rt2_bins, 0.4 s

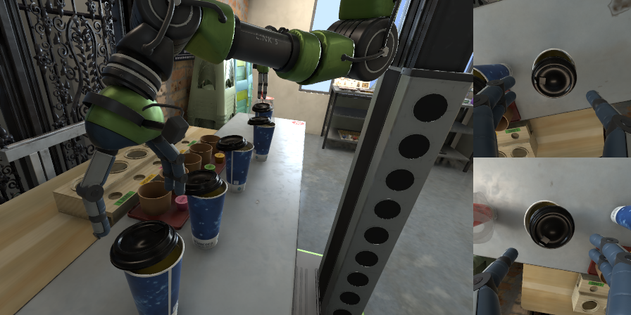R 335 -392 235, -2 -6 -100, -24 97 -5, 100, tips 0 -58 147, 12 59 148, -12 59 148. L 347 512 231, -7 2 -100, 32 95 -1, 99, tips 0 58 148, 12 -59 148, -12 -59 148. Base. Camera 166 746 438, 20 -88 -43, -96 -26 7

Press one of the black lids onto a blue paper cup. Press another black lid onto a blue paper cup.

0 123 126 102 113 133 103 68 128 127 127 128 128 127 128 128 127 129 131 102 132 139 134 70 128 128 127 128 128 127 128 128 127 128 128 128
